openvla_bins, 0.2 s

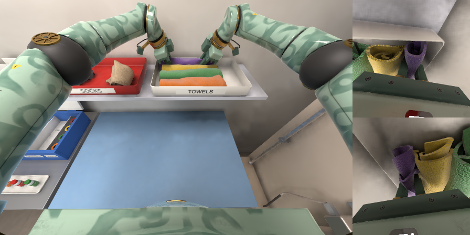R 115 -257 569, -39 30 87, 1 95 -32, 16. L -25 -259 572, 35 30 89, 0 -95 32, 16. Base. Head 0 50. Camera 1472, 0 -64 -77

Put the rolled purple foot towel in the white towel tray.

127 125 126 128 128 128 23 128 126 127 128 128 128 23 128 128 128 128 128
